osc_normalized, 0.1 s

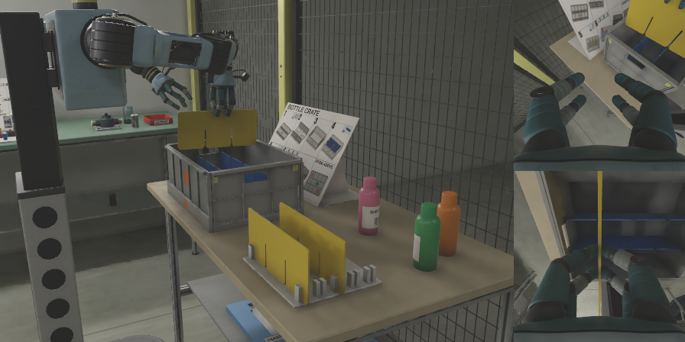R 457 123 272, -7 -2 -100, 1 -100 2, 0, tips 19 -6 130, 19 7 130, -19 7 130, -19 -6 130. L 422 420 274, 54 -54 -64, -70 -71 0, 40, tips 19 28 131, 19 -28 131, -19 -28 131, -19 28 131. Base. Camera -138 -1371 525, 42 87 -27, 90 -44 -2

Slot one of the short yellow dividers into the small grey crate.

[-0.021, 0.001, -0.053, 0.013, -0.023, 0.000, 0.99, 0.000, 0.000, 0.000, 0.000, 0.000, 0.000, 0.000, 0.000, 0.000, 0.000, 0.000, 0.000, 0.000, 0.000, 0.000, 0.000, 0.000, 0.000, 0.28, 0.000, 0.000, 0.000, 0.000, 0.000, 0.000, 0.000, 0.000, 0.000, 0.000, 0.000, 0.000, 0.000, 0.000, 0.000]
